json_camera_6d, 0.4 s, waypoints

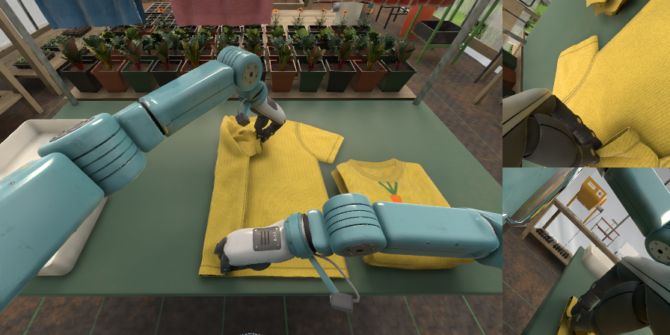R -40 176 384, -42 58 70, -91 -27 -33, 0, tips 15 42 125, 21 52 126, 3 46 125. L 30 -86 598, -25 51 82, -94 8 -34, 0, tips 12 -42 124, 22 -49 125, 3 -47 125. Base. Head 0 50. Camera 436, 0 -64 -77
{"right": {"position": [-0.040, 0.176, 0.384], "rotation": [0.004, 0.768, -0.641, -0.907, -0.267, -0.326], "gripper": 0.000, "thumb": [0.015, 0.042, 0.125], "index": [0.021, 0.052, 0.126], "middle": [0.003, 0.046, 0.125]}, "left": {"position": [0.030, -0.086, 0.598], "rotation": [0.238, 0.857, -0.456, -0.939, 0.082, -0.335], "gripper": 0.000, "thumb": [0.012, -0.042, 0.124], "index": [0.022, -0.049, 0.125], "middle": [0.003, -0.047, 0.125]}, "base": [0.000, 0.000, 0.000], "head": [0.000, 0.874]}

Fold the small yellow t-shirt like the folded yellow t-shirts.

{"right": {"position": [-0.036, 0.178, 0.383], "rotation": [0.004, 0.762, -0.647, -0.907, -0.270, -0.323], "gripper": 0.000, "thumb": [0.019, 0.077, 0.108], "index": [0.019, 0.029, 0.114], "middle": [0.006, 0.036, 0.120]}, "left": {"position": [0.049, -0.088, 0.601], "rotation": [0.237, 0.859, -0.454, -0.937, 0.077, -0.341], "gripper": 0.000, "thumb": [0.019, -0.075, 0.108], "index": [0.018, -0.027, 0.114], "middle": [0.005, -0.037, 0.119]}, "base": [0.000, 0.000, 0.000], "head": [0.000, 0.872]}
